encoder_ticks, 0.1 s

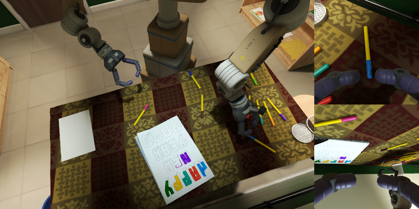R joints 56 9 -67 62 -48 3 -42, 449 76 150, 8 80 -59, -97 19 14, 25, tips 0 -21 130, 0 21 131. L joints 74 43 -119 71 -65 -40 -64, 398 578 63, 14 67 -73, 98 -21 -1, 17, tips 0 18 130, 0 -16 130. Torso joints 553. Camera 753 387 734, -37 -27 -89, -48 88 -6
2689,2146,1284,2753,1502,2078,1567,25,0,-21,130,0,21,131,2888,2534,693,2855,1303,1597,1317,17,0,18,130,0,-16,130,553

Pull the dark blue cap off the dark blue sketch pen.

2689,2146,1285,2754,1502,2077,1568,25,0,-21,130,0,21,131,2900,2555,715,2963,1249,1601,1355,18,0,18,130,0,-17,131,553
